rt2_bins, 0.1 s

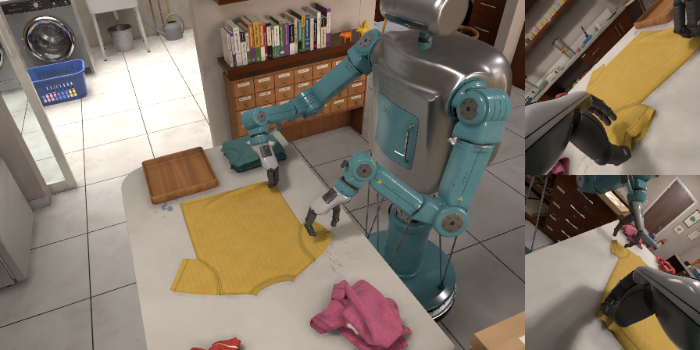R 522 -122 28, 0 0 -100, 7 100 0, 0, tips 15 42 122, 20 57 125, 3 56 124. L 468 152 41, 0 0 -100, -100 0 0, 52, tips 15 -13 124, 21 -80 126, 4 -80 126. Base. Camera 881 906 899, -24 -75 -61, -93 35 -7

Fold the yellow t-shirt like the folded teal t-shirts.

0 128 128 128 128 128 128 255 128 128 128 128 128 128 128 128 128 128 128 128 128 128 128 116 128 128 128 128 128 128 128 128 128 128 128 128
